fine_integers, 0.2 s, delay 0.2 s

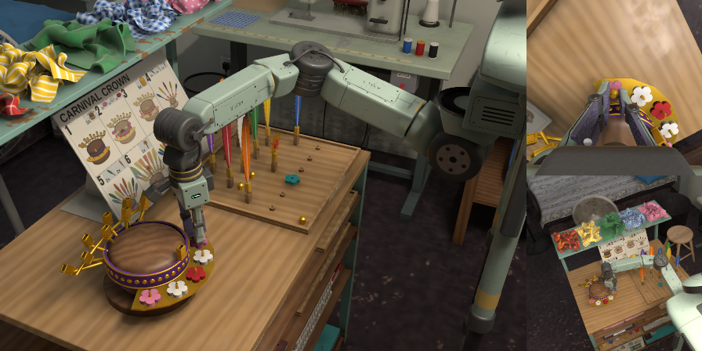R 677 317 94, -5 -7 -100, -77 64 0, 14. Base. Camera 154 1132 874, 35 -76 -56, -91 -42 1
67659,31715,9447,13021,-27718,604,1379,0,0,0

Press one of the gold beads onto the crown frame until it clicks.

67654,31727,9447,13023,-27720,599,2879,-3,10,-1
